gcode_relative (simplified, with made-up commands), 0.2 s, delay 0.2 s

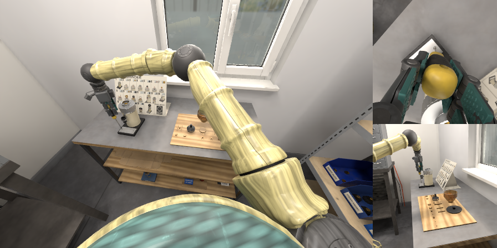R 819 259 194, 4 1 -100, 99 12 4, 30. Camera 129 -21 665, 69 -18 -70, -26 -97 0

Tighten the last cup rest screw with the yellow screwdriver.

G91 G1 X-1.8 Y-0.9 Z-4.3 A0.7 B-0.3 C-9.5 S21.5
